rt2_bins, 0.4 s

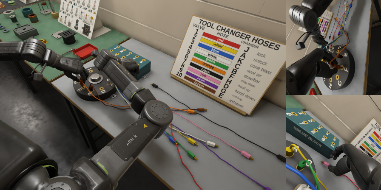R 616 -6 61, 17 -4 -98, 96 -20 18, 24, tips 15 27 124, 24 66 126, 6 66 125, -10 40 66, -22 39 60. L 452 158 88, 25 8 -96, -54 84 -7, 6, tips 13 -36 124, 24 -58 126, 6 -56 125, -11 -43 56, -22 -41 51. Base. Camera 53 -390 645, 60 33 -73, 49 -87 0

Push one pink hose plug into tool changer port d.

0 128 128 128 128 128 128 191 128 128 128 128 128 128 128 128 128 128 128 128 128 128 128 130 128 122 123 129 126 255 128 128 128 128 128 128 128 128 128 128 128 128 128 128 128 128 128 128
